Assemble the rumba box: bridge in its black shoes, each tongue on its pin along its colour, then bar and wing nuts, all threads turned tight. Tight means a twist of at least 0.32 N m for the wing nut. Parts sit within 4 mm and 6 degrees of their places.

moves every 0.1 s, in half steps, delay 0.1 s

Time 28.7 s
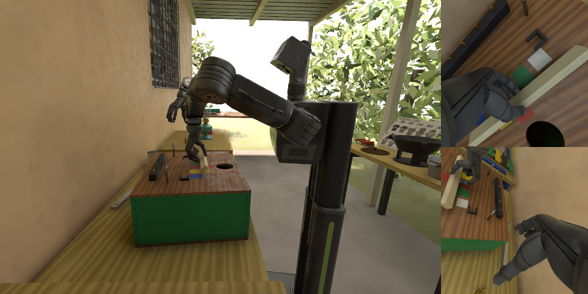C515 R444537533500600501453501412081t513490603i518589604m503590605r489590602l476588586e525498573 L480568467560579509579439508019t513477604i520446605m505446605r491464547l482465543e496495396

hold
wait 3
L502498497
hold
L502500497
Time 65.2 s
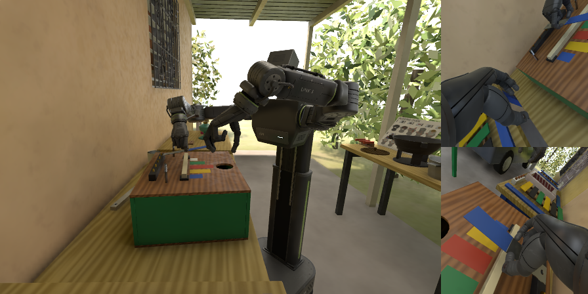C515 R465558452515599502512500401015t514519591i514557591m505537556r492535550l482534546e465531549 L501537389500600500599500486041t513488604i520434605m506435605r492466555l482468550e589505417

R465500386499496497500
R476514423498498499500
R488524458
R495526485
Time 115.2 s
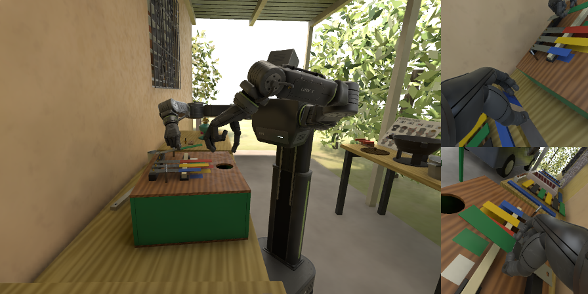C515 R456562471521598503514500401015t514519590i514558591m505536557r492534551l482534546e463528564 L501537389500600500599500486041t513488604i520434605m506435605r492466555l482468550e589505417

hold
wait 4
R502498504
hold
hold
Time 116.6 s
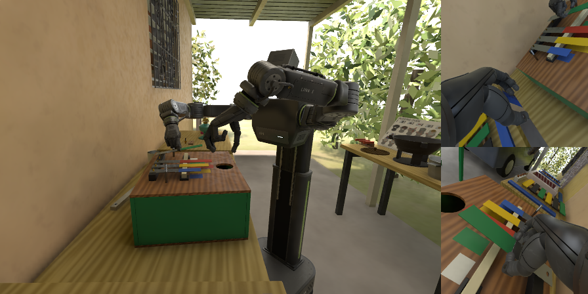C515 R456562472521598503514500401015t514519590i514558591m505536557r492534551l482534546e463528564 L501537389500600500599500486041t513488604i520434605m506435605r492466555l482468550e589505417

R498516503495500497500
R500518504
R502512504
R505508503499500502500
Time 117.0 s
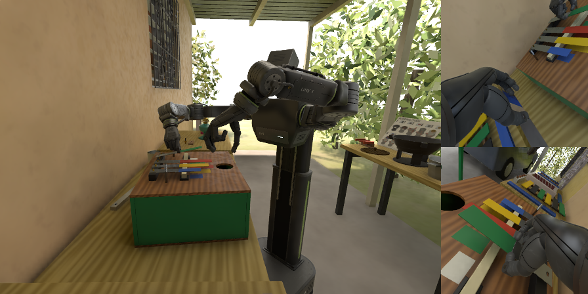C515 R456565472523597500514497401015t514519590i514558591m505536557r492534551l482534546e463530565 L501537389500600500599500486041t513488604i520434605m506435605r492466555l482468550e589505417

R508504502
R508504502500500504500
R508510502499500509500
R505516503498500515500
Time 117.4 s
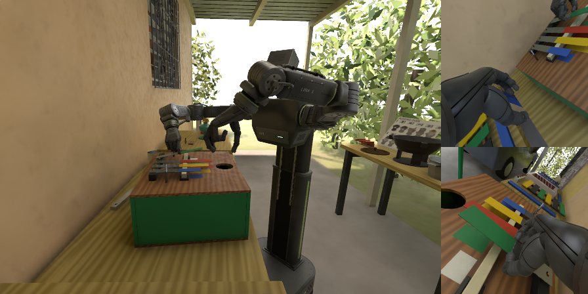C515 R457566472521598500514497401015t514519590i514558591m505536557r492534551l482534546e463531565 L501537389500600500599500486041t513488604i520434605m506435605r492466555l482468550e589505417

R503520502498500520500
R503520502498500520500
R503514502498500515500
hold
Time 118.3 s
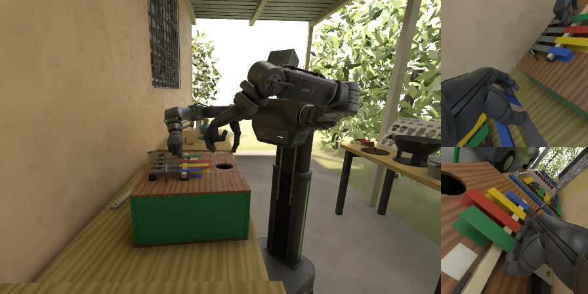C515 R457570472509600499514497401015t514519590i514558591m505536557r492534551l482534546e463531568 L501537389500600500599500486041t513488604i520434605m506435605r492466555l482468550e589505417

Rt500499500i500501500
Rt500498500i500502499
Rt500496500i500505500m500500501r500500501l500500501
Rt499495500i499506500m500500503r500500502
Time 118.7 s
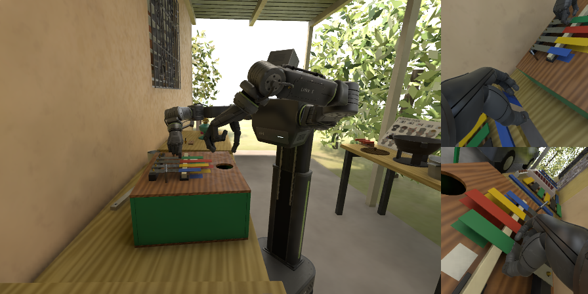C515 R457570472509600499514497401017t514518590i514559591m505536557r492534551l482534546e463531568 L501537389500600500599500486041t513488604i520434605m506435605r492466555l482468550e589505417

Ri499505500m500500504r500499503l500500502
Rt500498500m500500504l500500502
hold
Rr500500502l500500501
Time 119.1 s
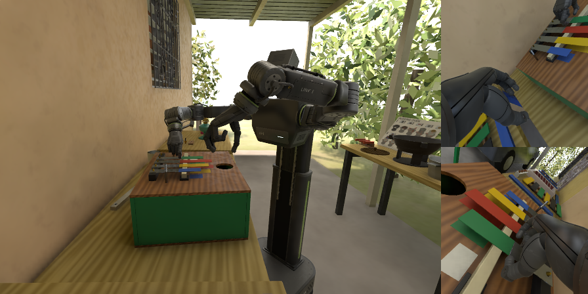C515 R457570472509600499514497401024t513514590i513565591m505536561r492534553l482534548e463531568 L501537389500600500599500486041t513488604i520434605m506435605r492466555l482468550e589505417

Rm500500501l500500501
hold
Rl500499501
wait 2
R501486503
R502472508
R506462536
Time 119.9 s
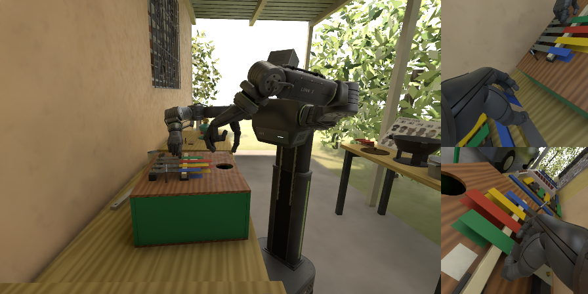C515 R457570472509600499514497401025t513513590i513565591m505536562r492534555l482533550e463531568 L501537389500600500599500486041t513488604i520434605m506435605r492466555l482468550e589505417

R509462571e502480567
R510474608499502502500
R514490634
R516502646501504503500
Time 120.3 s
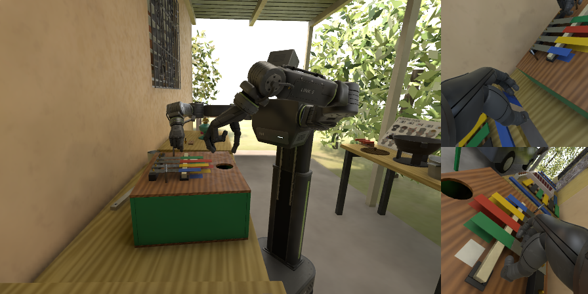C515 R457564480508600498514497401025t513513590i513565591m505536562r492534555l482533550e463528577 L501537389500600501599500486041t513488604i520434605m506435605r492466555l482468550e589505417

R515510651
R515512651502504501500
R517514652
R517514652502502501500
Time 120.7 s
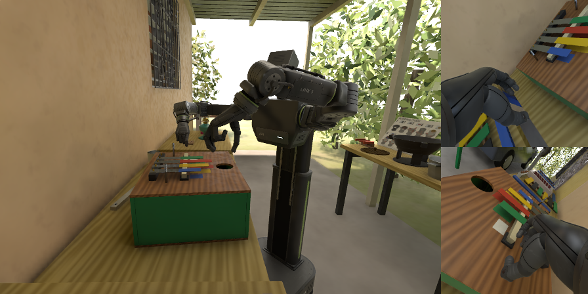C515 R460565507506600498512497401025t513513590i513565591m505536562r492534555l482533550e473528605 L501537389500600501599500486041t513488604i520434605m506435605r492466555l482468550e589506417

R517514652503502502500
R516518649503504502500
R516524649
R517532647502504501500
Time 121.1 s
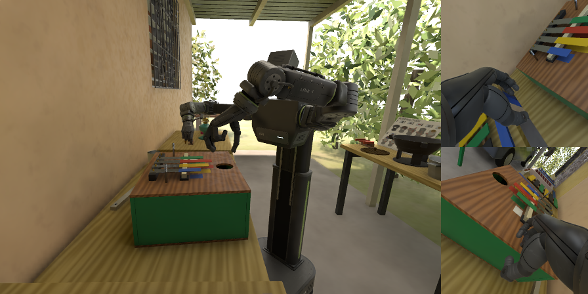C515 R462568531505600498510498401025t513513590i513565591m505536562r492534555l482533550e488526625 L501537390500600501599500486041t513488604i520434605m506435605r492466555l482468550e589506418

R516540646
R517546645502502501500e608486569
R515552644503502502500
R517556640
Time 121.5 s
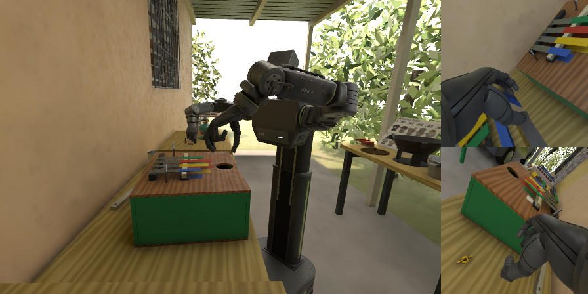C515 R464574552504600498509498400025t513513590i513565591m505536562r492534555l482533550e502524635 L501537390500600501599500486041t513488604i520434605m506435605r492466555l482468550e589506418

R516560637502504501500
R516564637502504501500
R516566635
R516566635502502504500
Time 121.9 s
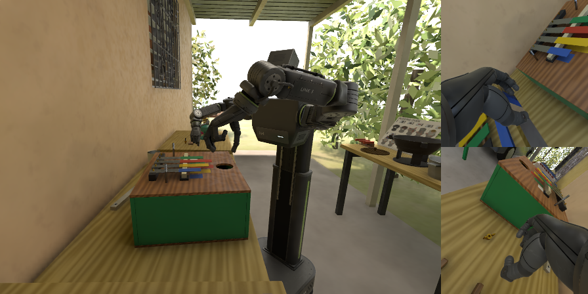C515 R466585577503600499507498400025t513513590i513565591m505536562r492534555l482533550e520523642 L501537389500600500599500486041t513488604i520434605m506435605r492466555l482468550e589505417

R516566635502502504500
R516566635502504504500
R517568633e537526508
R515568628
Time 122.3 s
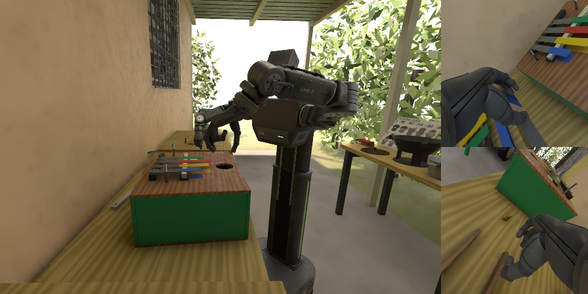C515 R468594596501600499505499400025t513513590i513565591m505536562r492534555l482533550e527524644 L501537390500600500599500486041t513488604i520434605m506435605r492466555l482468550e589505417

R514570618503502502500
R511572595
R508570570
R506562541
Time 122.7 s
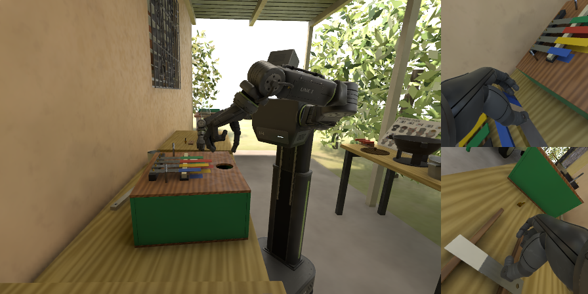C515 R470606616500600499504499400025t513513590i513565591m505536562r492534555l482533550e531529644 L501537390500600500599500486041t513488604i520434605m506435605r492466555l482468550e588505417

R504550521
R504532509
hold
hold
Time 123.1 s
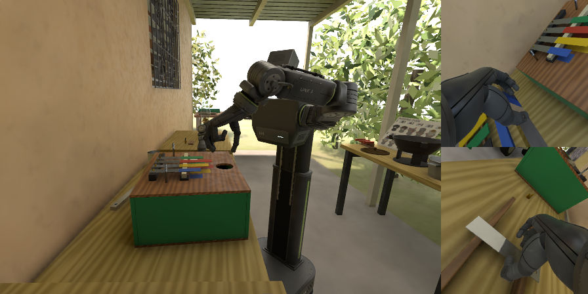C515 R470616621500600500504500400025t513513590i513565591m505536562r492534555l482533550e529533644 L501537390500600500599500486041t513488604i520434605m506435605r492466555l482468550e588505417

hold
hold
hold
R501498498
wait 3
R504504498
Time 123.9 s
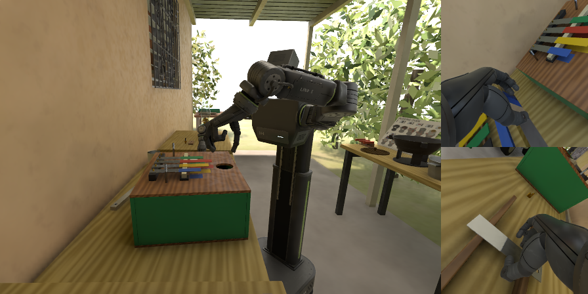C515 R470616621500600500504500400025t513513590i513565591m505536562r492534555l482533550e529533644 L501537390500600500599500486041t513488604i520434605m506435605r492466555l482468550e588505417

R506510497500502500500
R506514497
R505516499
R505510499499500502500
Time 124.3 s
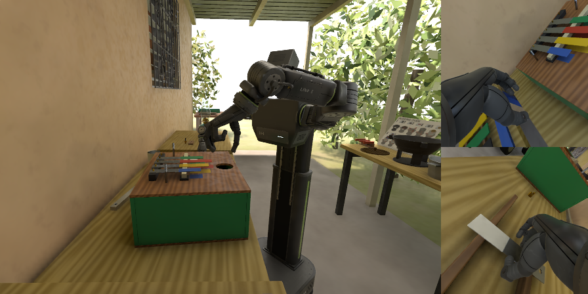C515 R471618620500600500503500400025t513513590i513565591m505536562r492534555l482533550e528534644 L501537390500600500599500486041t513488604i520434605m506435605r492466555l482468550e588505417

R503506499
hold
Rt500502500i500497500
Rt500504500i500495500
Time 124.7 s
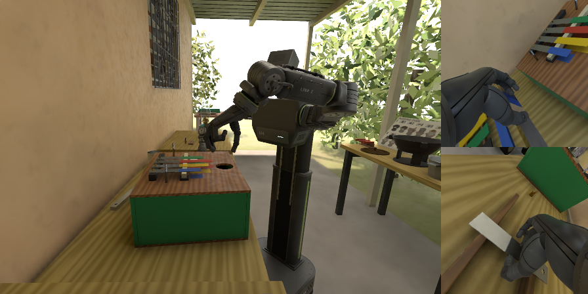C515 R471619620500600500503500400024t513514590i513564591m505536562r492534555l482533550e529535644 L501537390500600500599500486041t513488604i520434605m506435605r492466555l482468550e588505417

hold
Rt500503500i500495500
Ri500495500
Rt501502500i501495500
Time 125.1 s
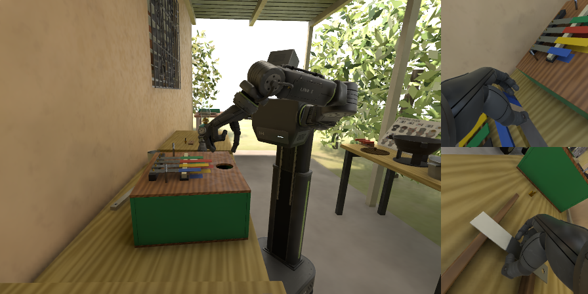C515 R471619620500600500503500400017t513518590i514558591m505536562r492534555l482533550e528535644 L501537390500600500599500486041t513488604i520434605m506435605r492466555l482468550e588505417

Rt500499500i500499500
Rt500502499i500498499m500500499r500500499
Rt500505499i501496498m500500497r500500498l501500498
Rt500506499i501495498r500500497
R503498499i501494498m500500497
R503492499t500504499i500496499m500500497r500500498l500500498
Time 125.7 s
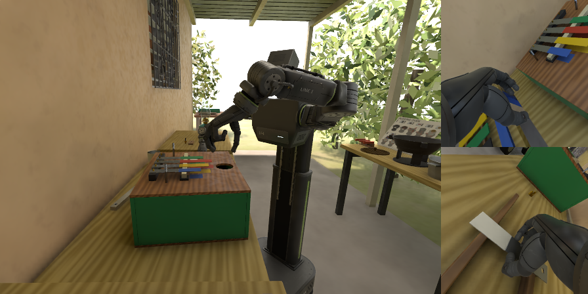C515 R471619620500600500503500400015t514519590i515557591m505536560r492534553l482533548e529535644 L501537390500600500599500486041t513488604i520434605m506435605r492466555l482468550e588505417

R503484499r500500498
R503472499m500500498
R503462499
R503462499
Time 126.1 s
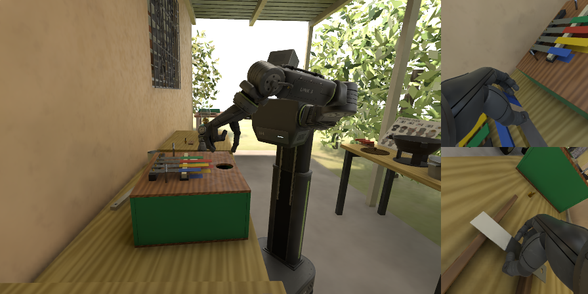C515 R471616620500600500503500400015t514520591i514557592m505536557r492533551l482533546e530533644 L501537390500600500599500486041t513488604i520434605m506435605r492466555l482468550e588505417

R503468499r499501499l500501499
hold
R502490501
hold
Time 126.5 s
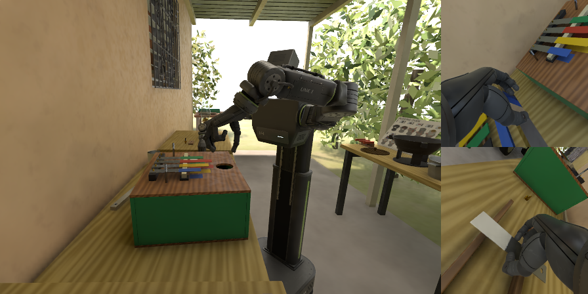C515 R471612620500600500503500400015t514520591i514558592m505536556r491534550l482534545e531531644 L501537390500600500599500486041t513488604i520434605m506435605r492466555l482468550e588505417

hold
R502490489
R499482474
R495464446499500497500
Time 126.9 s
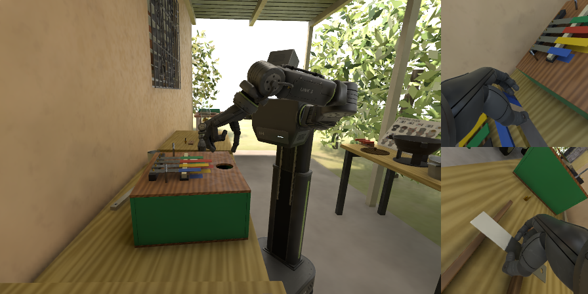C515 R471610619500600500503500400015t514520591i514558592m505536556r491534550l482534545e531531644 L501537390500600500599500486041t513488604i520434605m506435605r492466555l482468550e588505417

R491448420499498497500
R488434398500498496500
R487424385500498496500
R484420377500498496500
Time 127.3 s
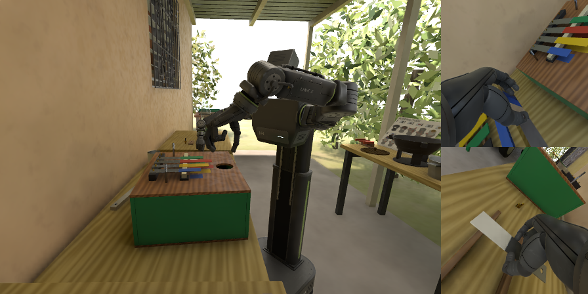C515 R469603607502600500504500400015t514520591i514558592m505536556r491534550l482534545e529528644 L501537390500600500599500486041t513488604i520434605m506435605r492466555l482468550e588505417

R486420374500496496500
R486418374
R486418374498496496500
R486418374498498496500
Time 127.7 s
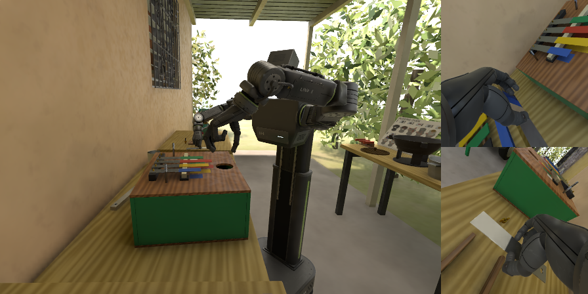C515 R466588584504600501506501400015t514520591i514558592m505536556r491534550l482534545e520523642 L501537390500600500599500486041t513488604i520434605m506435605r492466555l482468550e589505417

R486420374499498495500
R485420372500496496500
R485418372
R485418375498496496500
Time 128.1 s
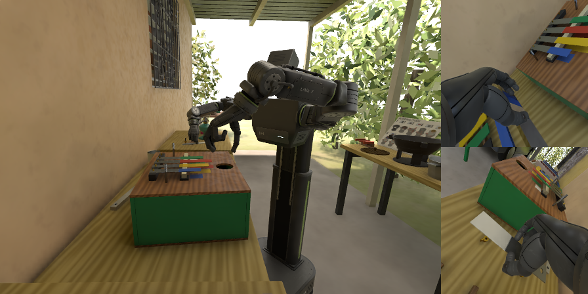C515 R463575563507600502508501400015t514520591i514558592m505536556r491534550l482534545e507522637 L501537389500600500599500486041t513488604i520434605m506435605r492466555l482468550e589505417

R485418375498498496500
R485418375499498495500
R486418374
R486418374499498497500
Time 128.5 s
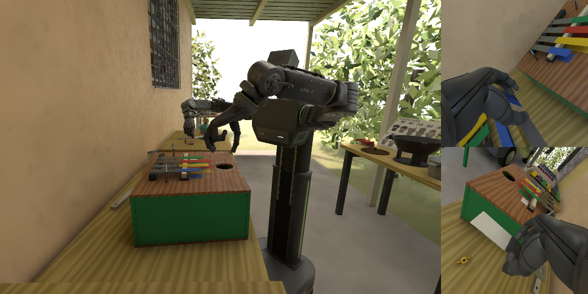C515 R460562543510600502509501400015t514520591i514558592m505536556r491534550l482534545e491525627 L501537389500600500599500486041t513488604i520434605m506435605r492466555l482468550e589505417

R488420372499496497500
R487426369500496496500
R486436366e414494375 Le496504500
R485454361500498496500e423490366
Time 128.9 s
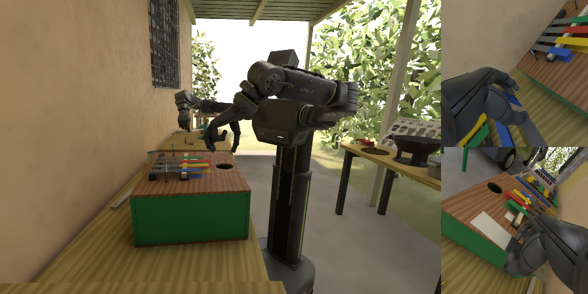C515 R457550522512599503511501401015t514520591i514558592m505536556r491534550l482534545e475526609 L501537389500600500599500486041t513488604i520434605m506435605r492466555l482468550e589505417

R484476358499498497500e436490365
R484506358499496497500e448498365
R484532363499496497500
R484552377499498497500
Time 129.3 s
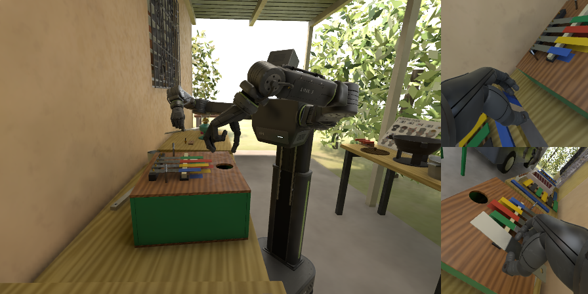C515 R454549499515599504513502401015t514520591i514558592m505536556r491534550l482534545e465525587 L501537389500600500599500486041t513488604i520434605m506435605r492466555l482468550e589506417

R489562396499498497500
R492558430
R496550460
R498536485
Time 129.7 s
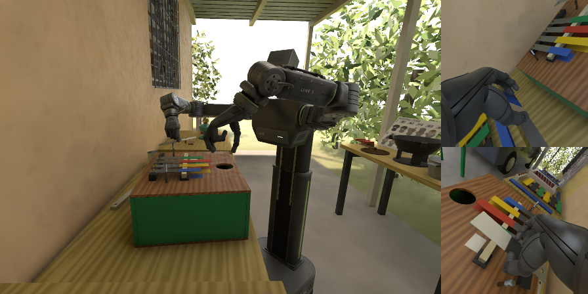C515 R452558484517599504515502401015t514520591i514558592m505536556r491534550l482534545e463528575 L501537389500600500599500486041t513488604i520434605m506435605r492466555l482468550e589505417

R499526497
R501514503
R502510504
R502506501
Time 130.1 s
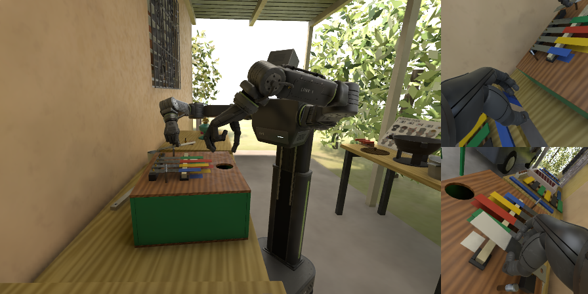C515 R452561484516599504514501401015t514520591i514558592m505536556r491534550l482534545e463529574 L501537389500600500599500486041t513488604i520434605m506435605r492466555l482468550e589505417

R502504501
hold
hold
hold
hold
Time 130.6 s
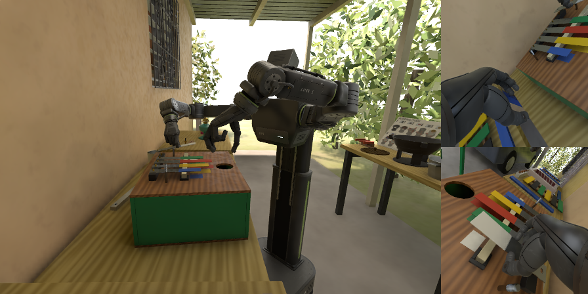C515 R452562484516599504514501401015t514520591i514558592m505536556r491534550l482534545e463530574 L501537389500600500599500486041t513488604i520434605m506435605r492466555l482468550e589506417

hold
R502498504
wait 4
R499510502497502501500
R497520501496502500500
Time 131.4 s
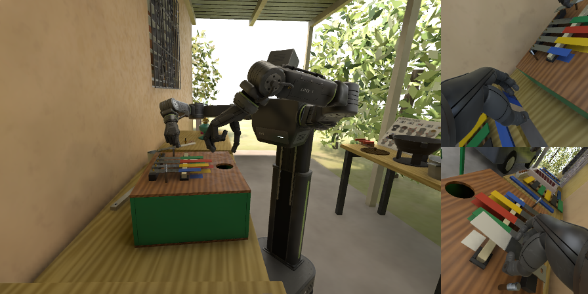C515 R452562484516599503514501401015t514520591i514558592m505536556r491534550l482534545e463530575 L501537389500600500599500486041t513488604i520434605m506435605r492466555l482468550e589506417

R497524501
R499520502
R503514502
R506508501499500502500
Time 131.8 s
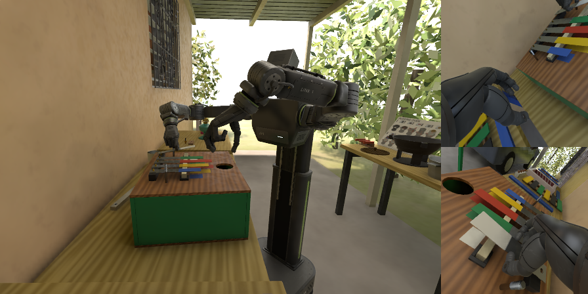C515 R451566484517599502513499401015t514520591i514558592m505536556r491534550l482534545e463532576 L501537389500600500599500486041t513488604i520434605m506435605r492466555l482468550e589506417

R508504502500500504500
R508504502
R506508501499500509500
R504514500498500515500
